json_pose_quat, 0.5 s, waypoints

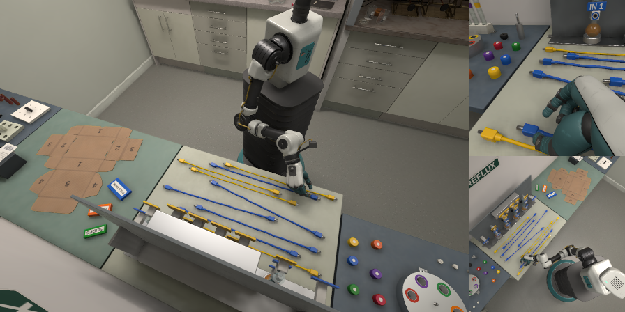R 483 -331 866, 60 30 -74, 50 -87 5, 14, tips 15 27 124, 15 67 125, 6 44 74, -10 40 66, -22 39 60. Base. Camera 613 -786 1679, -47 32 -82, 61 79 -4
{"arm": {"position": [0.483, -0.331, 0.866], "rotation": [0.070, -0.899, -0.249, -0.353], "gripper": 0.014, "thumb": [0.015, 0.027, 0.124], "index": [0.015, 0.067, 0.125], "middle": [0.006, 0.044, 0.074], "ring": [-0.010, 0.040, 0.066], "little": [-0.022, 0.039, 0.060]}, "base": [0.000, 0.000, 0.000]}

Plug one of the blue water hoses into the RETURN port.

{"arm": {"position": [0.504, -0.323, 0.836], "rotation": [0.072, -0.899, -0.254, -0.349], "gripper": 0.000, "thumb": [0.016, 0.035, 0.122], "index": [0.016, 0.059, 0.123], "middle": [0.006, 0.043, 0.073], "ring": [-0.010, 0.040, 0.064], "little": [-0.021, 0.039, 0.058]}}
